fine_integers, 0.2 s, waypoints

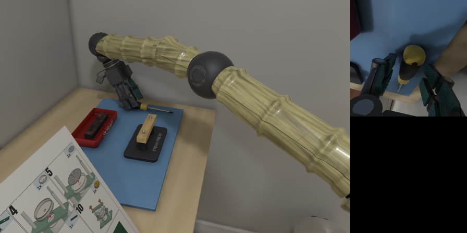R 906 -554 842, -47 -15 -87, 31 -95 -1, 56. Base. Camera 346 209 1360, 38 -76 -53, -88 -48 7
90570,-55423,84219,29325,4692,-7796,5584,0,0,0

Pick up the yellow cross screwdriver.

90601,-55480,84243,29247,4652,-7831,2483,4,2,-3
